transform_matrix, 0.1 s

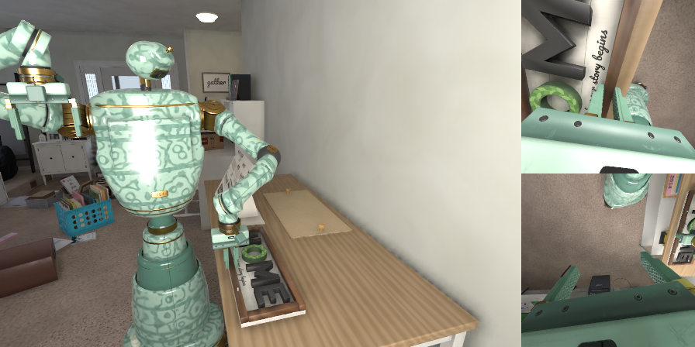R 329 -246 459, 0 0 -100, 0 100 0, 110. L 458 175 33, 0 1 -100, -17 -99 -1, 17. Base. Camera 1157 -35 548, -87 39 -29, 41 91 -1
right matrix: -1.000 0.001 0.004 0.329 0.001 1.000 -0.005 -0.246 -0.004 -0.005 -1.000 0.459; gripper: 0.110
left matrix: 0.985 -0.172 0.001 0.458 -0.172 -0.985 0.005 0.175 0.000 -0.005 -1.000 0.033; gripper: 0.017
base: 0.000 0.000 0.000

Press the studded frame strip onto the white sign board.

right matrix: -1.000 0.001 0.003 0.330 0.001 1.000 -0.005 -0.245 -0.003 -0.005 -1.000 0.459
left matrix: 0.986 -0.168 -0.002 0.456 -0.168 -0.986 0.006 0.176 -0.003 -0.006 -1.000 0.030; gripper: 0.032
